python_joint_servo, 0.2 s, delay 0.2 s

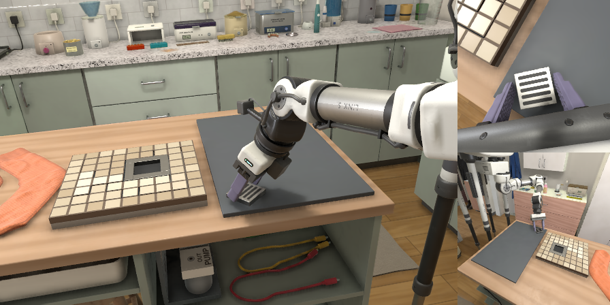R joints -64 95 102 139 112 52 -33, 622 -104 31, 32 -37 -87, -75 -66 1, 60. Torso joints 637. Base. Camera 750 516 426, -14 -88 -45, -98 18 -5
arm.servo_j([-1.125, 1.660, 1.783, 2.434, 1.948, 0.915, -0.581])
arm.gripper.move(0.060)
torso.move(0.637)
base.move(0.000, 0.000, 0.000)

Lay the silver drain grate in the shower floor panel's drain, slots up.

arm.servo_j([-1.129, 1.671, 1.764, 2.438, 1.924, 0.918, -0.577])
arm.gripper.move(0.045)
